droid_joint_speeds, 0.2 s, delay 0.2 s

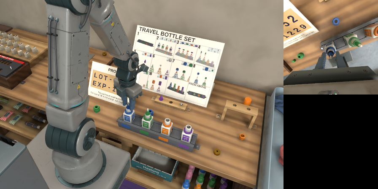R joints -5 12 -9 142 5 26 9, 366 -19 119, 0 1 -100, -31 -95 -1, 30. Torso joints 526. Base. Camera -251 -364 832, 66 31 -68, 42 -91 0

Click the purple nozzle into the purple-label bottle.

[-0.04, -0.21, -0.04, -0.12, -0.10, 0.34, 0.09, 0.73, 0.000, 0.000, 0.000, 0.00]
